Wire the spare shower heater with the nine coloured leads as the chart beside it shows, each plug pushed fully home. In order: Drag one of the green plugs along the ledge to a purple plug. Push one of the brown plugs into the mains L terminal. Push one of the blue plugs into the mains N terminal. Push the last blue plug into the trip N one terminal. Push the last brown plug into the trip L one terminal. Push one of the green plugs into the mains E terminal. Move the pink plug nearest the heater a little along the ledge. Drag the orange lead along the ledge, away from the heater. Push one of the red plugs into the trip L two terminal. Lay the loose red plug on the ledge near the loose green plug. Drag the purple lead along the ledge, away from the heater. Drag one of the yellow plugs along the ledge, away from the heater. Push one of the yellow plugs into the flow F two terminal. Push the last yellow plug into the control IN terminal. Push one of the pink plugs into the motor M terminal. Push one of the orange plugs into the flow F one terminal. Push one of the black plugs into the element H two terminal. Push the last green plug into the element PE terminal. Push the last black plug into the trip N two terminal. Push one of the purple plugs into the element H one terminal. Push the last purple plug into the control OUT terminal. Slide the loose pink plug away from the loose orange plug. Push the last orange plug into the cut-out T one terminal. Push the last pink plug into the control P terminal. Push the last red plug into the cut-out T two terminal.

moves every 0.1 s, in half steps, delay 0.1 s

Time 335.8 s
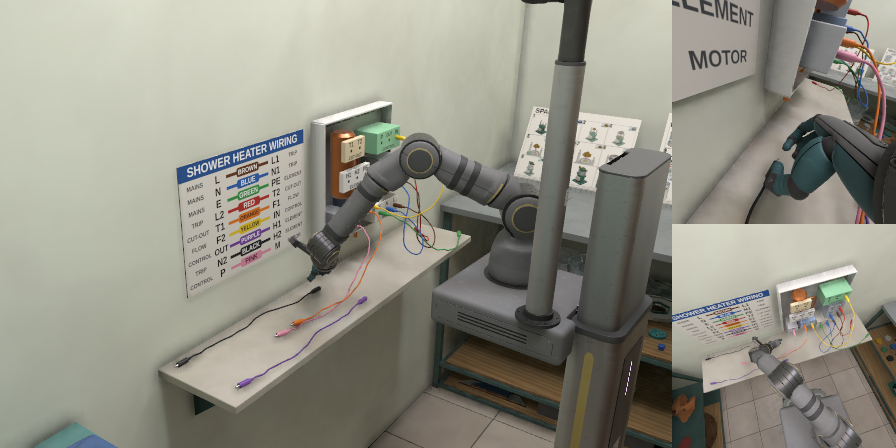C522 R489696652460587529556498583013t514521591i514557591m505537560e549600610

R496488500488460470500
R496490498490460471500
R497492501492460471500t500501500i500499500
R498494499493460470500
R497494501495458470500
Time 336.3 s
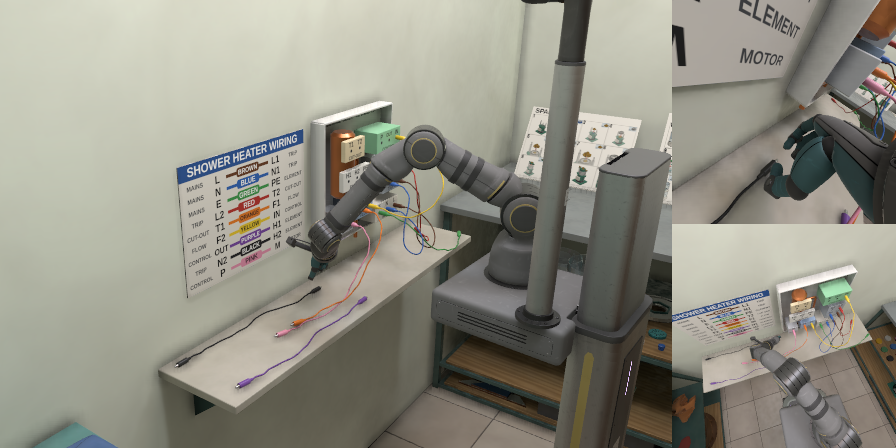C522 R489695651474595514531495595013t514521591i514557591m505537562e552597614

R498494499495458470500
R500496500497458470500
R500496500499460470500
R500498500500460469500
R498498499502460470500
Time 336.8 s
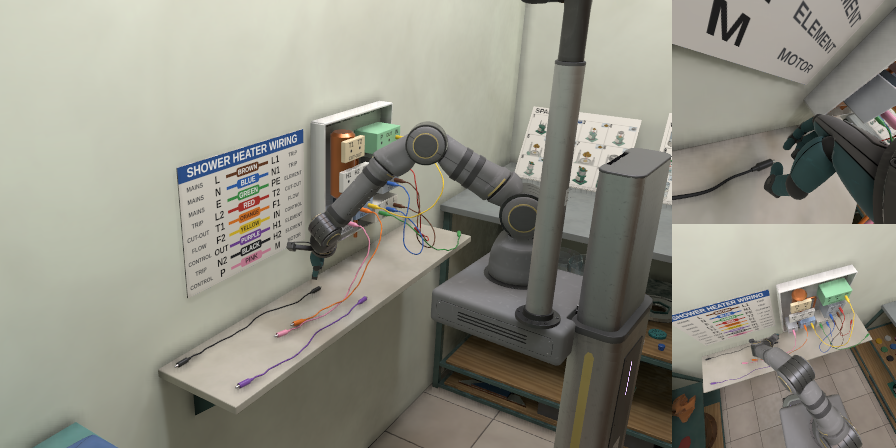C522 R489694651491599507502493600012t514522591i514557591m505537562e553596617

R500498500504460470500
R500498500504460470500
R500498500506460470500
R499498502506460470500
R499498502509460469500
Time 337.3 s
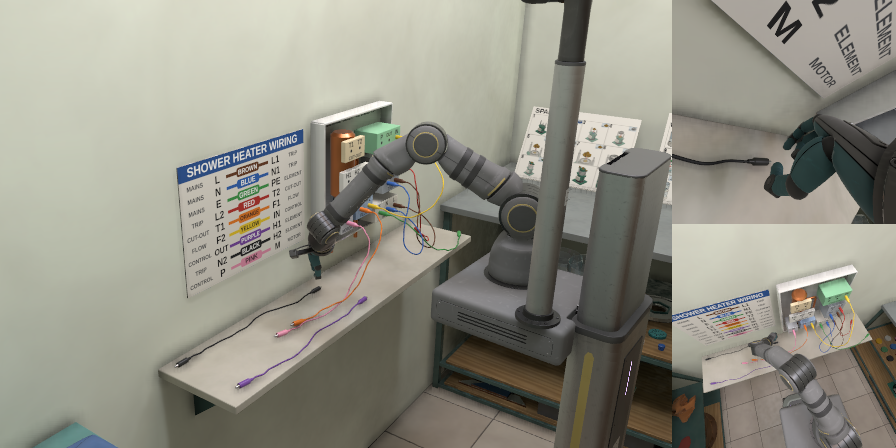C522 R490694651510599510473493596012t514522591i514557591m505537562e553596618

R499498502511460470500
R499498502511460470500
R497498501512460470500
R496500503512460470500
R496500504514460471500
